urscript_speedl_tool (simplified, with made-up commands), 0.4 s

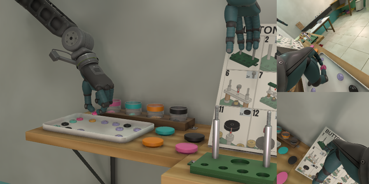R 228 61 958, 0 100 0, 49 0 87, 96, tips 15 -12 123, 21 106 124, 4 106 125, -13 107 122. L -114 257 1105, 0 100 0, -66 0 75, 7, tips 18 -31 107, 18 -62 108, 6 -44 64, -10 -42 58. Camera 312, 0 17 98, 100 0 0

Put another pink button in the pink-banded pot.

right: speedl(in_tool([0.000, 0.000, 0.000, 0.00, 0.00, 0.00]), a=5)
right: rq_move(0)
right: set_thumb([0.000, 0.000, 0.000])
right: set_index([0.000, 0.000, 0.000])
right: set_middle([0.000, 0.000, 0.000])
right: set_ring([0.000, 0.000, 0.000])
left: speedl(in_tool([-0.137, 0.105, -0.024, 0.00, -0.06, -0.66]), a=5)
left: rq_move(255)
left: set_thumb([0.000, 0.000, 0.000])
left: set_index([0.000, 0.000, 0.000])
left: set_middle([0.000, 0.000, 0.000])
left: set_ring([0.000, 0.000, 0.000])
